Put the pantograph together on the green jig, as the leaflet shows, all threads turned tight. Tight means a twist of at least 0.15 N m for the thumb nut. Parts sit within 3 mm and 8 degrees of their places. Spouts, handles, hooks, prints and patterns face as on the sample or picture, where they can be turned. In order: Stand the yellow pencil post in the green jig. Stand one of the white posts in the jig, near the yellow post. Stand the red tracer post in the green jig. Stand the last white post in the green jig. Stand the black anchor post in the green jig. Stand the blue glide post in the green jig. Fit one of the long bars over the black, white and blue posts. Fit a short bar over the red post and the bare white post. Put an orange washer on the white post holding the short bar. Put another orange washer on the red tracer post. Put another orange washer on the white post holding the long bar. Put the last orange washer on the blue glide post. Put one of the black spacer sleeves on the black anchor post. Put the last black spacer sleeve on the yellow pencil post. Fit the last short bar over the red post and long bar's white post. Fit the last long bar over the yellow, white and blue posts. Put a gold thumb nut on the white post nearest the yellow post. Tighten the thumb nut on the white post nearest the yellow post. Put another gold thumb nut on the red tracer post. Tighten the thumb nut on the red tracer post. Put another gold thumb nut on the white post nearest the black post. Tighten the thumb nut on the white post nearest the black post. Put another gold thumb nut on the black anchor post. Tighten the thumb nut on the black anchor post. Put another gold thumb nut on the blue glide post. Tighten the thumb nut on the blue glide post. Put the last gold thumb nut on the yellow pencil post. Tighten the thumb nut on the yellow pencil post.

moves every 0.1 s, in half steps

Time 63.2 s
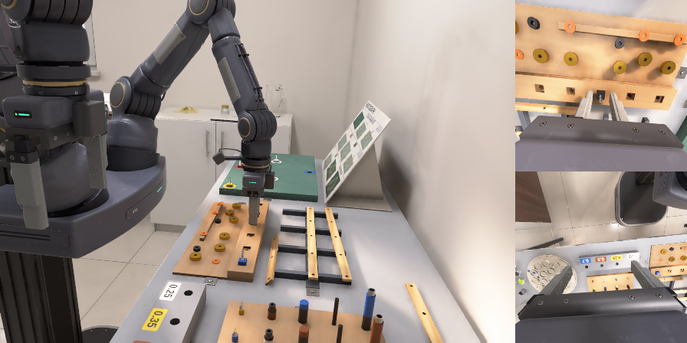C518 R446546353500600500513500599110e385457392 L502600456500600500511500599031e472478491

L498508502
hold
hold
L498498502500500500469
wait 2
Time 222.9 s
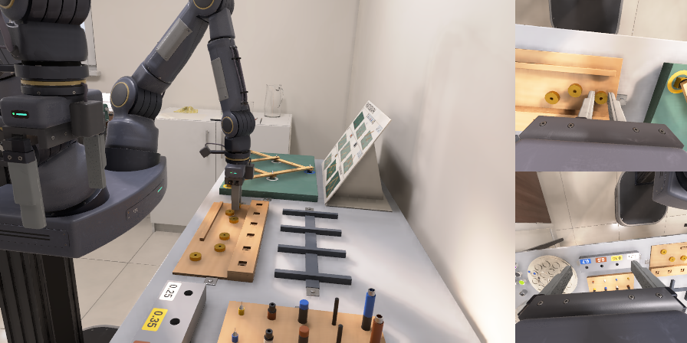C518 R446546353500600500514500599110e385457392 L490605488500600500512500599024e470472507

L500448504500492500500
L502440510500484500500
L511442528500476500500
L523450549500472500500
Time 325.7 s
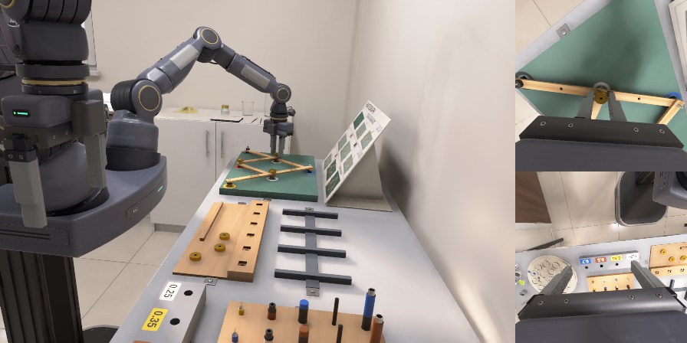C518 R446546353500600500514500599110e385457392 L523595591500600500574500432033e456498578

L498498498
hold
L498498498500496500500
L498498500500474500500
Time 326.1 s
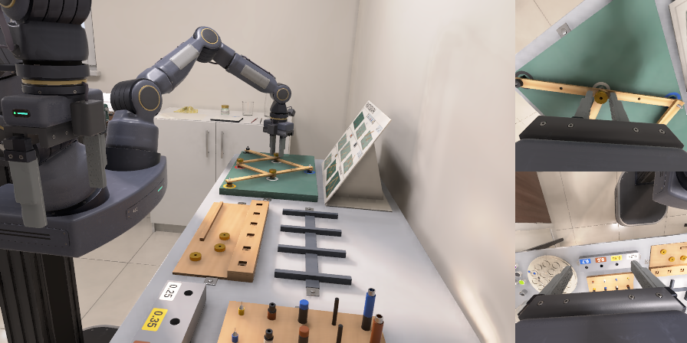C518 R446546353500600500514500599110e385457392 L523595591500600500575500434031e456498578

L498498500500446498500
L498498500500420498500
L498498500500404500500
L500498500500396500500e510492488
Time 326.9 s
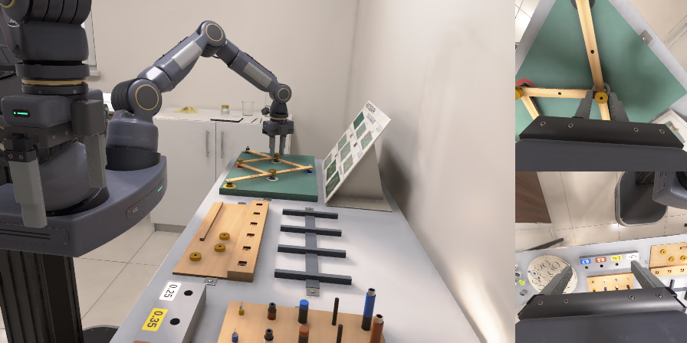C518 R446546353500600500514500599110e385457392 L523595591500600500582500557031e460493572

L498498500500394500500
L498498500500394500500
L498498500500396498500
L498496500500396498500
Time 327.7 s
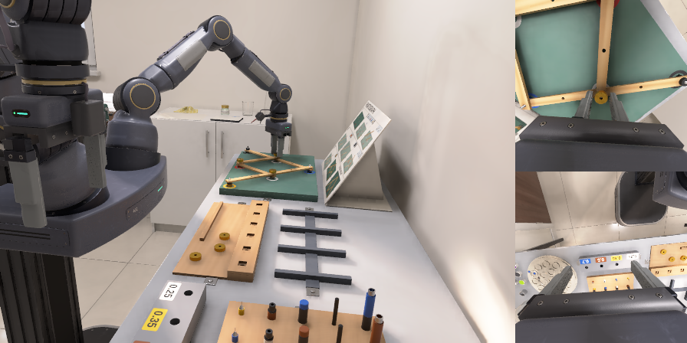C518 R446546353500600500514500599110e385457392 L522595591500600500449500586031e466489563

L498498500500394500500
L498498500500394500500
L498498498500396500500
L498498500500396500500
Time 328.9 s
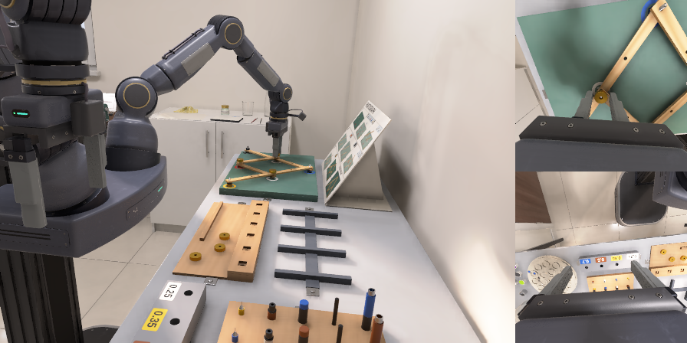C518 R446546353500600500514500599110e385457392 L522595591500600500473500404031e475488551

L498498500500486500500
L498500500
L498500500500500500469
hold
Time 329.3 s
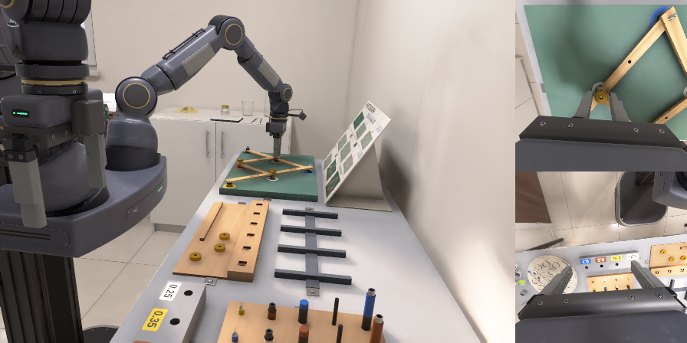C518 R446546353500600500514500599110e385457392 L523595591500600500479500402031e476488550

hold
hold
hold
hold
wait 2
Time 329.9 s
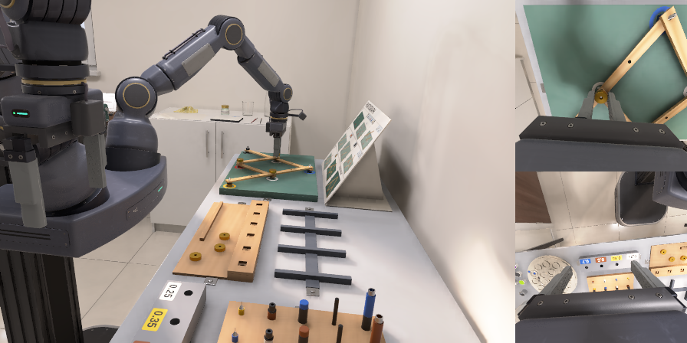C518 R446546353500600500514500599110e385457392 L523595591500600500479500402024e476488550

L498498500500528500500
L498498500500558500500
L498498500500580500500
L498498500500596500500
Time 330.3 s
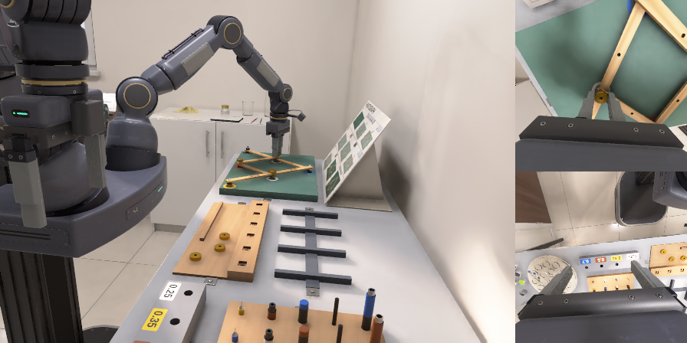C518 R446546353500600500514500599110e385457392 L523595591500600500445500417024e474488552

L498498500500604500500
L498498500500608500500
L498498500500606500500
L498498500500608500500
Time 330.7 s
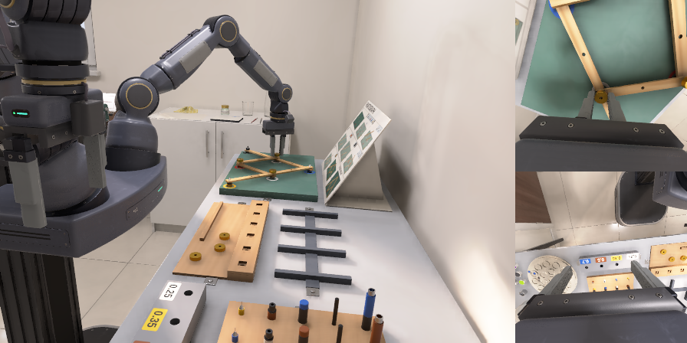C518 R446546353500600500514500599110e385457392 L523595591500600500402500481024e471488557

L498498500500608500500
L498498500500606500500
L498498500500604500500
L498498500500604500500
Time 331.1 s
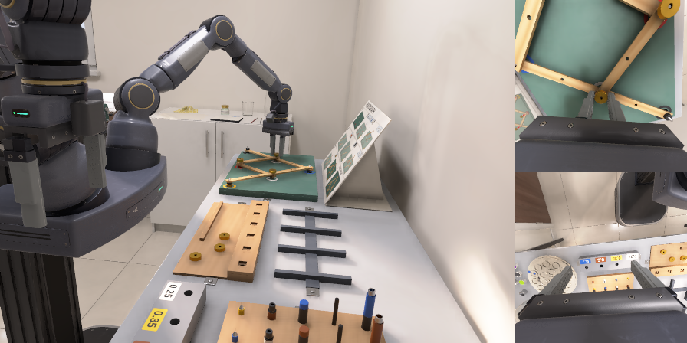C518 R446546353500600500514500599110e385457392 L523595591500600500418500557024e467489562

L498498500500606500500
L498498500500608500500e481508526
L498498500500606500500
L498498500500606500500
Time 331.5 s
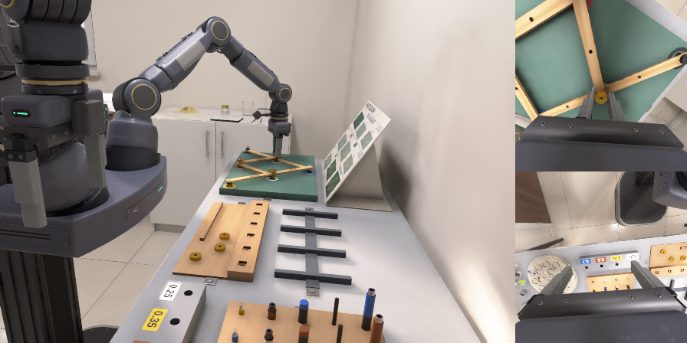C518 R446546353500600500514500599110e385457392 L523595591500600500484500599024e464490567

L498498500500608500500
L498498500500606500500
L498498500502604498500
L498498500502606498500
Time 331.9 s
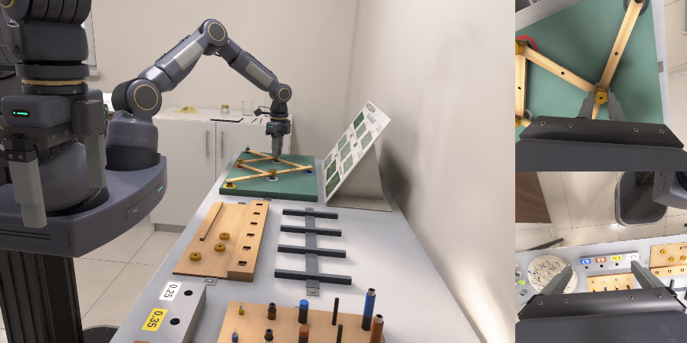C518 R446546353500600500514500599110e385457392 L523595591500600500551500586024e461492571

L498498500500608500500
L498498500500606500500
L498498500500608500500
L498498500500606500500e485516522
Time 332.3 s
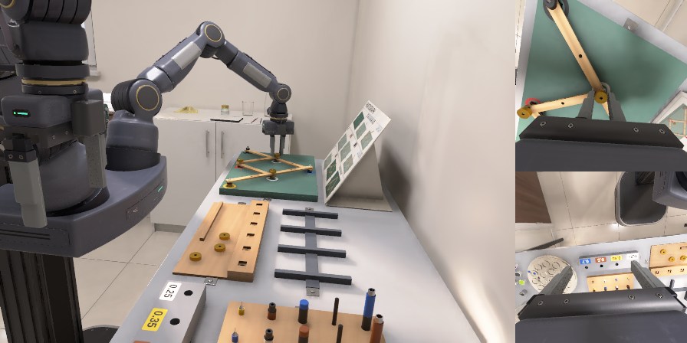C518 R446546353500600500514500599110e385457392 L522595591500600500599500513024e458494574

L498498500500608500500
L498498500500604498500
L498498500502590498500
L498498500502566500510
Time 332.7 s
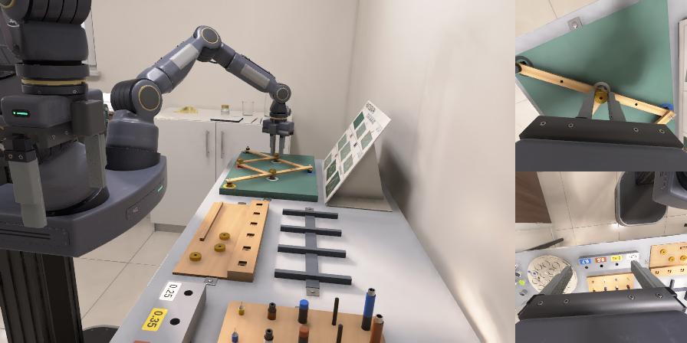C518 R446546353500600500514500599110e385457392 L523595591500600500581500442024e455497578

L498498500500538500507
L498498500500514500500
hold
L498498498500494500500
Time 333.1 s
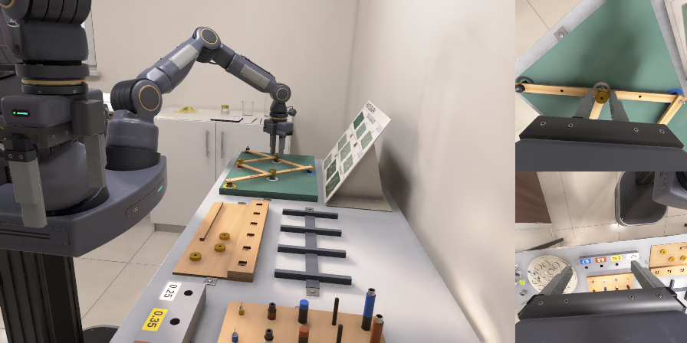C518 R446546353500600500514500599110e385457392 L522595591500600500570500428031e455498579

L498498498500472500500
L498498498500448500500
L500498498500422500500
L498498500500404500500
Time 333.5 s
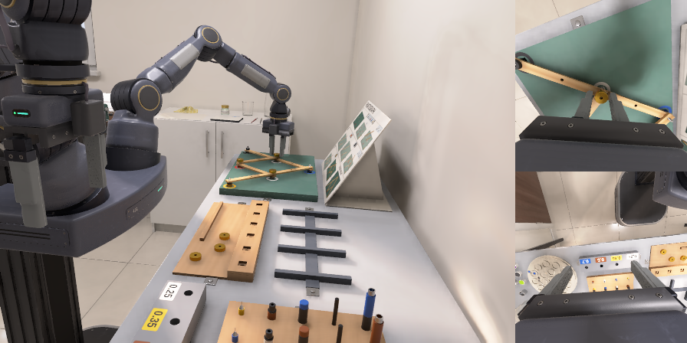C518 R446546353500600500514500599110e385457392 L523595591500600500591500459031e457496577

L498498500500398500500
L498498498500394498500e506490488
L498496498500396498500
L496498500500396500500
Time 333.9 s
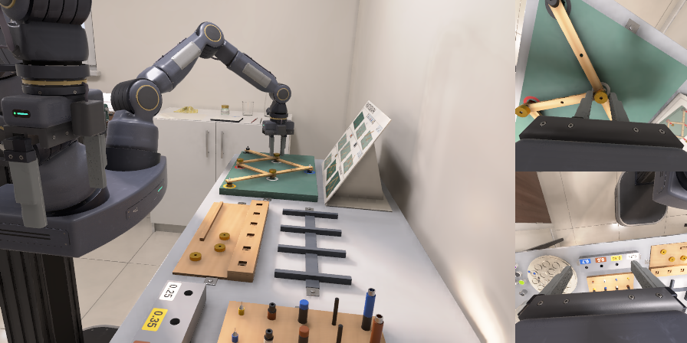C518 R446546353500600500514500599110e385457392 L523595591500600500597500526031e458494574

L498498500500394500500
L500498500500396500500
L498498498500396500500
L498498498500396500500
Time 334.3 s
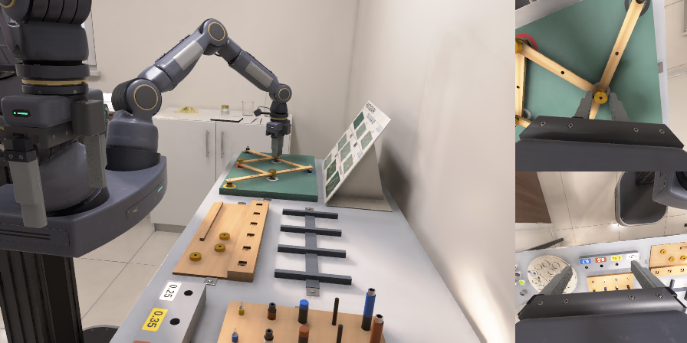C518 R446546353500600500514500599110e385457392 L523595591500600500541500591031e462492570

L498496500500394500500
L498496500500394500500
L498498500500394500500
L498500500500396500500
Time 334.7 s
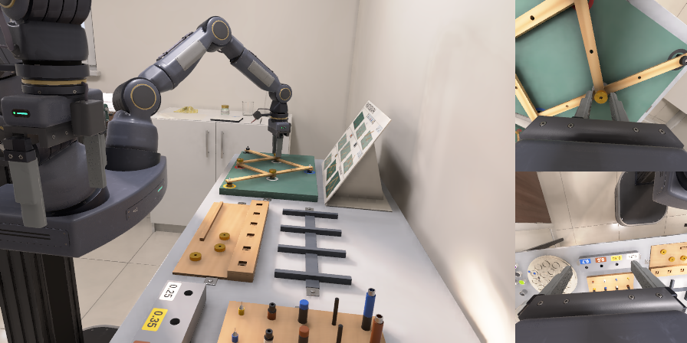C518 R446546353500600500514500599110e385457392 L522595591500600500473500596031e465490565

L498500500500394498500
L498498498500396498500e510496486
L498496498500396500500
L498498500498396500500
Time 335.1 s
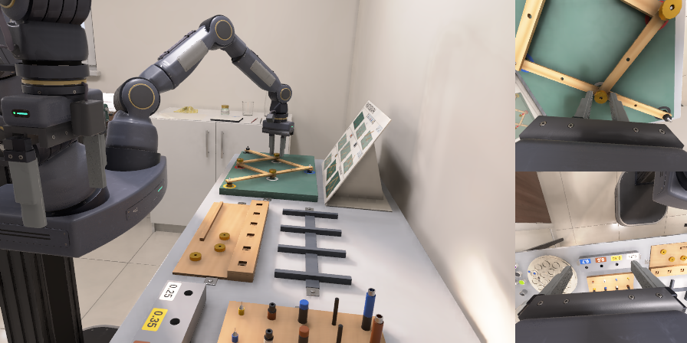C518 R446546353500600500514500599110e385457392 L522595591500600500412500548031e468488561

L498498500498394500500
L498498500500394500500
L498498498500396500500
L498500498500396500500
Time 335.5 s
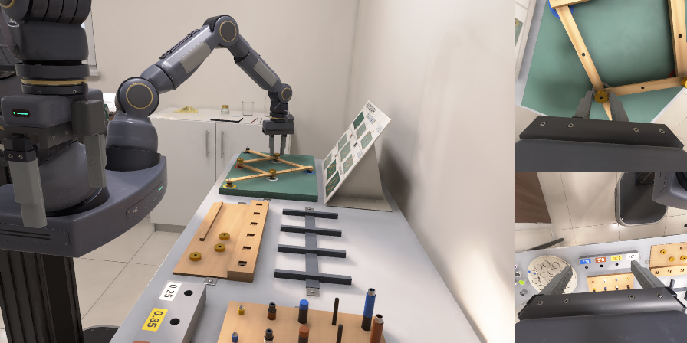C518 R446546353500600500514500599110e385457392 L523595591500600500404500471031e471488556

L498500500500394500500
L498498500500398500500
L498498500500412500500
L498498500500434500500
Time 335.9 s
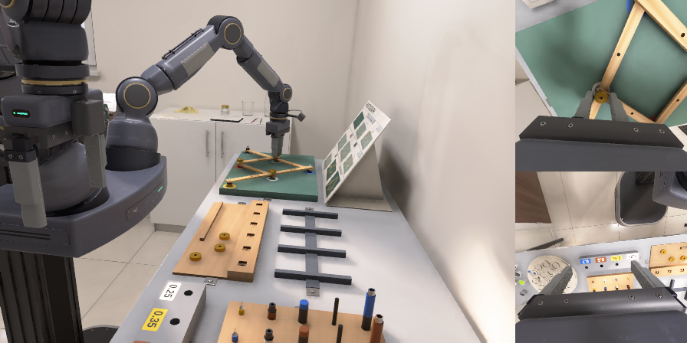C518 R446546353500600500514500599110e385457392 L523595591500600500452500412031e475488551

L498498500500464500500
L498498498502488500500
hold
L498498500500500500469
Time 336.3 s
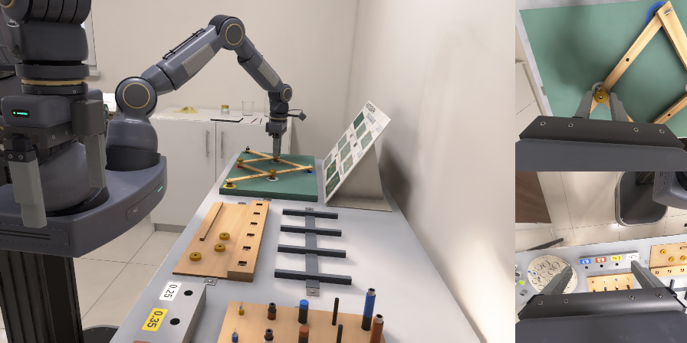C518 R446546353500600500514500599110e385457392 L522595591500600500474500403031e476488550

hold
hold
hold
hold
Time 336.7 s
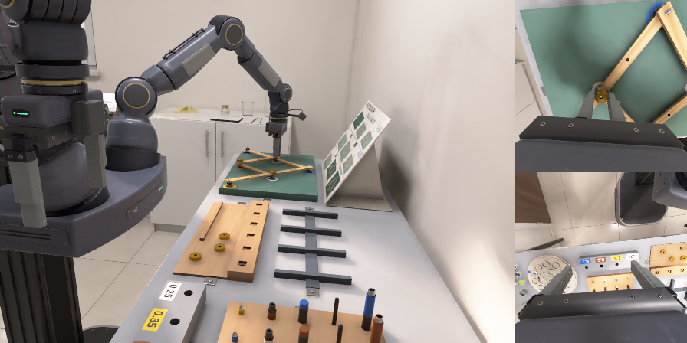C518 R446546353500600500514500599110e385457392 L522595591500600500474500403024e476488550

hold
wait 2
L498498500500528500500
L498498500500556500500
L498500500500578500500e483498526
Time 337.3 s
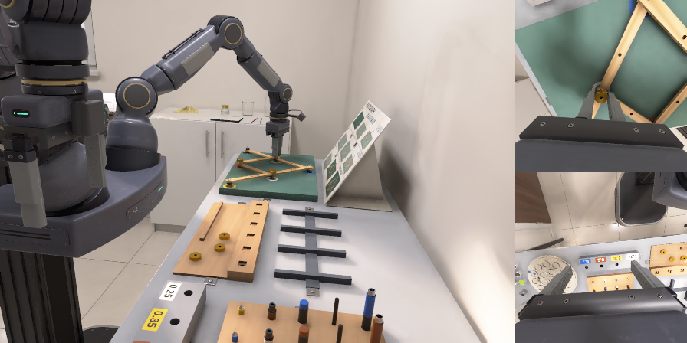C518 R446546353500600500514500599110e385457392 L522595591500600500448500415024e475488551

L498500500500596500500
L498500500500604500500
L498500500500604500500
L498500498498604500500
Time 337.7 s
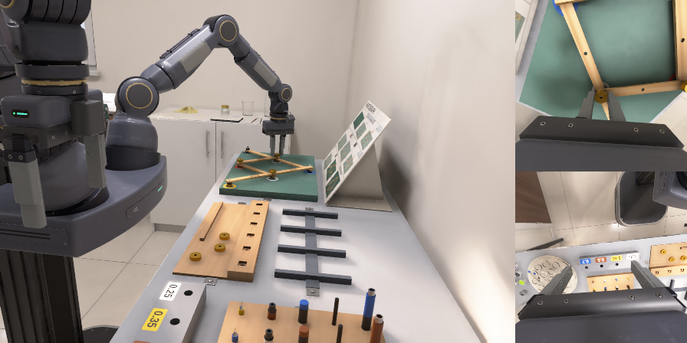C518 R446546353500600500514500599110e385457392 L523595591500600501406500467024e471488557

L498500498498604500500
L498500498500602500500
L498498500500606500500
L498500500500604500500
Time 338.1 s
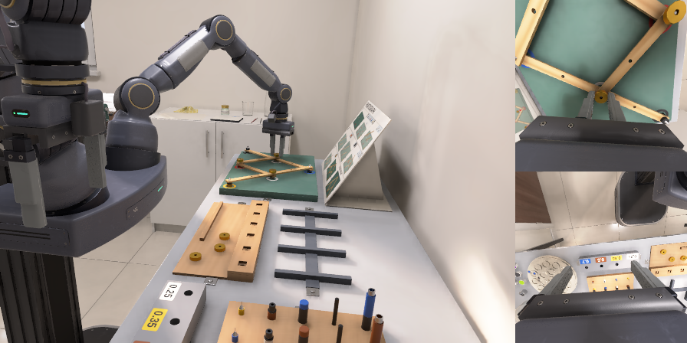C518 R446546353500600500514500599110e385457392 L523595591500600500415500552024e468488561

L498500500500606500500
L498498500500604500500
L498498500500604500500
L498500500500604500500
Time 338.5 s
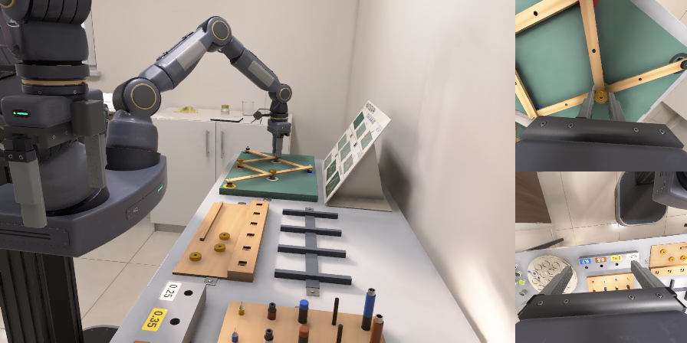C518 R446546353500600500514500599110e385457392 L523595591500600500477500597024e465490566

L498500500500604500500
L498498500500606500500e483512524
L498498500502604500500
L498500500502602498500
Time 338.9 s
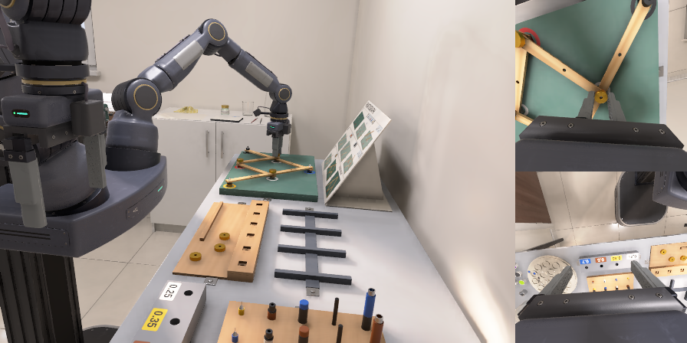C518 R446546353500600500514500599110e385457392 L523595591500600500544500590024e461492570

L498500500500606500500
L498498500500606500500
L498498500500604500500
L498500500500604500500
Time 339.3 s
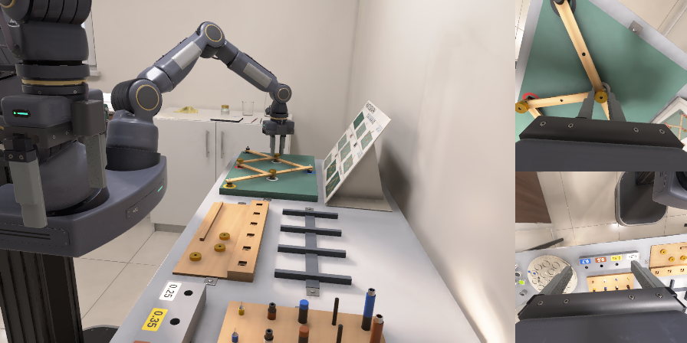C518 R446546353500600500514500599110e385457392 L523595591500600500595500531024e459494574

L498500500500604500500
L498498500500604498500
L498498500500602498500e484514520
L498498500500588500500
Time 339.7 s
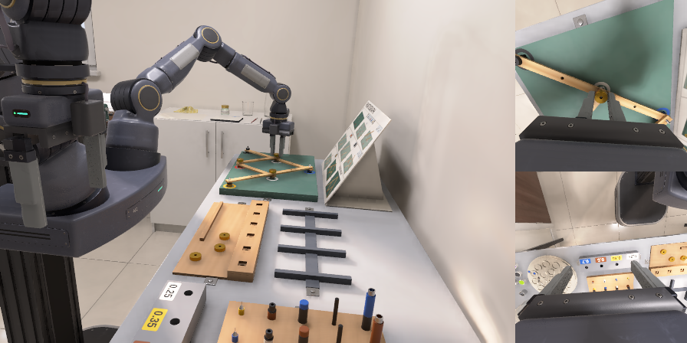C518 R446546353500600500514500599110e385457392 L522595591500600500589500455024e456497578

L498500500500566500510
L498498500500538498507
hold
hold
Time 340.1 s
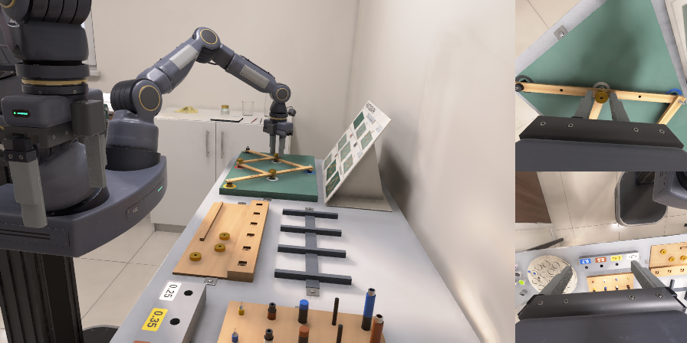C518 R446546353500600500514500599110e385457392 L522595591500600500570500429032e455498579

hold
hold
L498498498500496500500
L498498498500474500500
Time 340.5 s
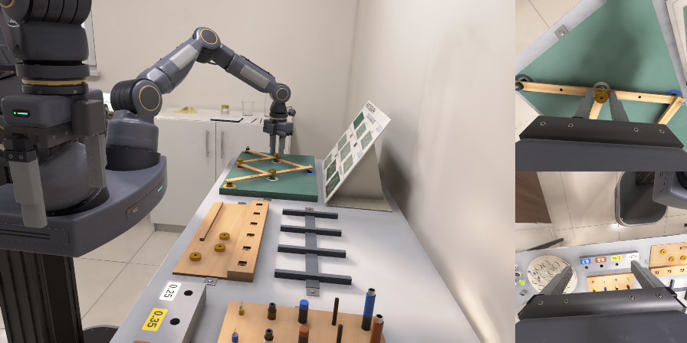C518 R446546353500600500514500599110e385457392 L522595591500600500573500432031e455498579

L498498500500446500500
L498498500500420500500
L500498498500404500500
L498498498500398500500
